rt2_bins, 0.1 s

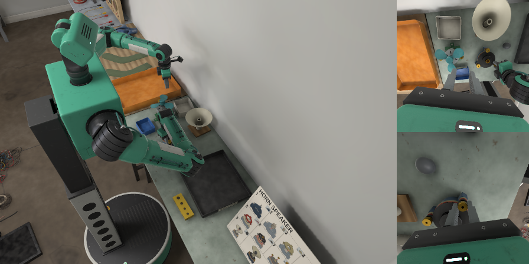R 399 97 871, 1 0 -100, -97 -23 -1, 22. L 490 292 1121, 0 1 -100, -26 -96 -1, 31. Base. Camera 32 -955 2183, 31 59 -75, 88 -47 0

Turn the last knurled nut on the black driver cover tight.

0 128 127 128 128 128 85 254 128 128 128 128 128 128 182 128 128 128
